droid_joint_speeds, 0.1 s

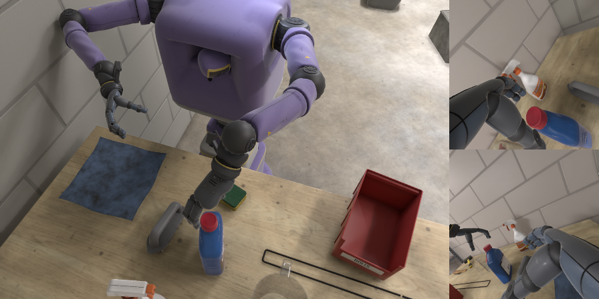R joints 96 50 -97 114 -144 21 -46, 523 -68 280, 7 93 -36, 100 -7 1, 83, tips 17 -11 104, 26 92 106, 7 92 106. L joints 105 28 -91 49 89 -63 4, 690 260 287, 5 5 -100, -95 31 -3, 80, tips 17 8 105, 26 -88 107, 7 -88 107. Torso joints 468. Camera 982 459 980, -54 -27 -80, -41 91 -3

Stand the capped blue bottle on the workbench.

[0.00, 0.00, 0.00, -0.01, 0.00, -0.01, 0.00, 0.00, 0.000, 0.000, 0.000, 0.000, 0.000, 0.000, 0.000, 0.000, 0.000, 0.27, 0.32, 0.02, 0.82, -0.12, -0.27, 0.54, 0.03, 0.000, 0.000, 0.000, 0.000, 0.000, 0.000, 0.000, 0.000, 0.000, 0.000]
